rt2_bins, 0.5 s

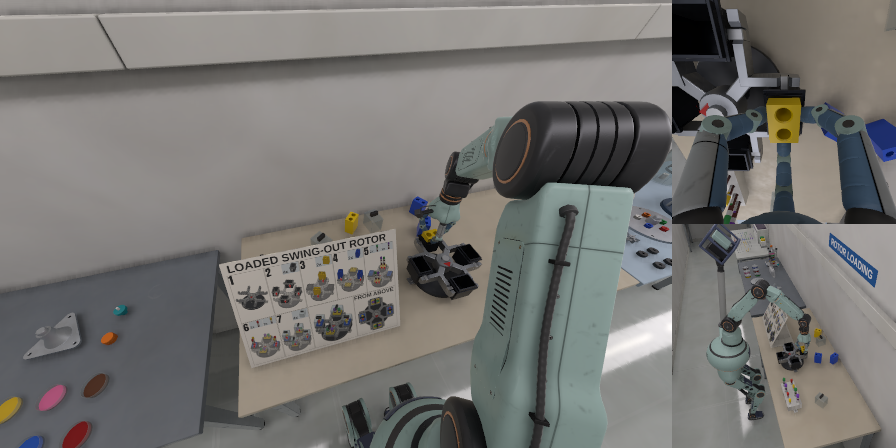R 435 -257 116, -2 1 -100, 86 -50 -2, 37, tips 0 -27 147, 23 13 146, -23 13 146. Base. Camera 50 189 683, 66 -19 -73, -27 -96 0

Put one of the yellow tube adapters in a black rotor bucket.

0 128 128 128 128 128 128 157 128 114 130 142 137 131 118 134 130 128 128 128
